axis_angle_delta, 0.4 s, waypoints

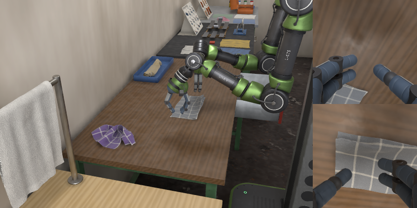R 472 -141 922, 0 7 -100, -26 96 7, 36, tips 0 -27 146, 12 26 147, -12 26 147. L 498 200 957, 0 0 -100, 94 33 0, 23, tips 0 21 146, 12 -19 147, -12 -19 147. Base. Camera 223 1368 1585, 27 -85 -45, -96 -29 -3

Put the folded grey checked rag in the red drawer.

right position: 2.6 7.6 -4.0; rotation: -0.26 0.04 -0.97 13.6; gripper: 3.6; index: 0.0 -0.1 0.0; middle: 0.0 0.0 0.0
left position: 0.0 0.0 -0.1; thumb: 0.0 0.0 0.0; index: 0.0 0.0 0.0; middle: 0.0 0.0 0.0
base: 0.0 0.0 0.0
